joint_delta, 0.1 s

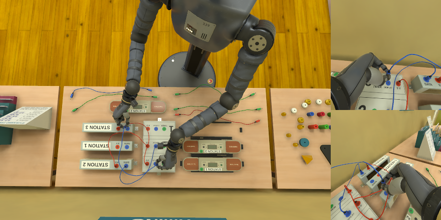R joints 16 13 -26 98 -8 -55 86, 624 -111 185, 47 51 -72, 78 -62 7, 0, tips 15 38 124, 16 60 126, 6 45 63, -10 43 55, -22 42 51. L joints 32 13 -34 73 -10 -52 103, 712 143 149, 51 -42 -75, -65 -76 -2, 0, tips 15 -37 124, 16 -57 126, 7 -45 62, -10 -43 55, -22 -42 50. Torso joints 806. Base. Camera 588 113 1261, -13 -8 -99, -51 86 0

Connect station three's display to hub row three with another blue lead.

R493498499452481551540500t501513496i502485495m500500500r500500500l500500500 L498466505404429596568500t506471487i506530485r500500500l500500500 B500500500
